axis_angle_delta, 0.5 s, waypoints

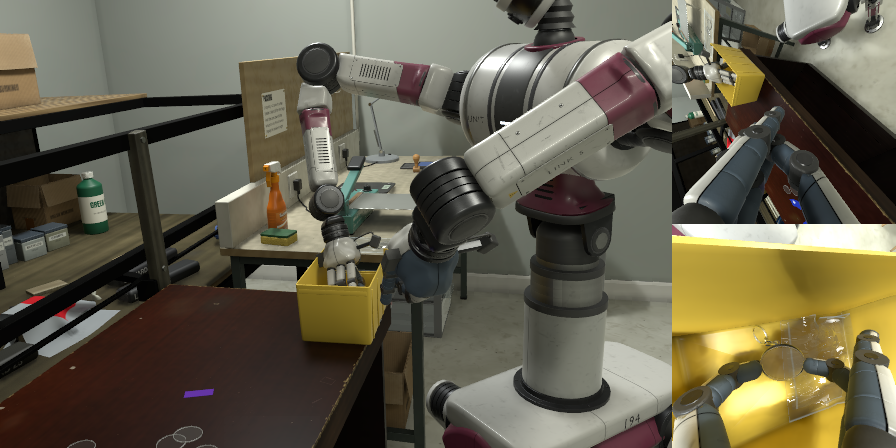R 381 -252 753, -1 48 -88, 71 62 34, 42, tips 0 -32 129, 23 88 141, 0 27 130, -23 88 141. L 541 170 953, -17 -65 -74, 19 72 -67, 0, tips 0 -25 136, 23 -9 156, 0 -33 156, -23 -9 156. Camera 989 828 1292, -45 -85 -28, -88 48 -6

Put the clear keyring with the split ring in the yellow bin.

right position: 0.0 0.0 -0.6; rotation: -0.20 -0.94 -0.28 0.2; gripper: 2.7; thumb: 0.0 0.2 0.0; index: 0.0 0.4 -0.3; middle: 0.0 -0.3 -0.2; ring: 0.0 0.4 -0.3
left position: 0.0 0.0 0.0; thumb: 0.0 -0.6 -0.6; index: 0.0 -0.1 0.0; middle: 0.0 1.4 0.0; ring: 0.0 0.0 0.0
